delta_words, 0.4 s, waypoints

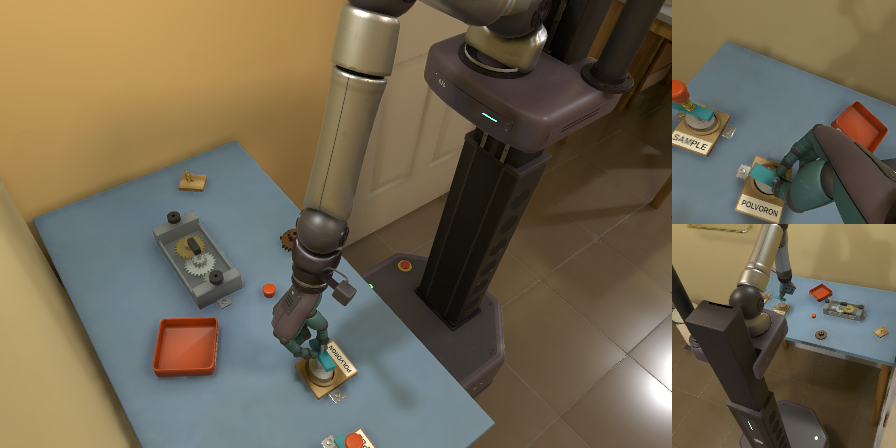R 14 810 437, 41 91 -8, -82 33 -47, 0, tips 14 34 124, 17 53 124, 7 45 63, -10 43 56, -22 42 51. Base. Camera 899, 5 74 67, 100 -6 0

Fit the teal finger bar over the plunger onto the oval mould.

R right 1 down 11 tipaway 0t504515495i501490496m500500500r500500501l500500500 B500500500
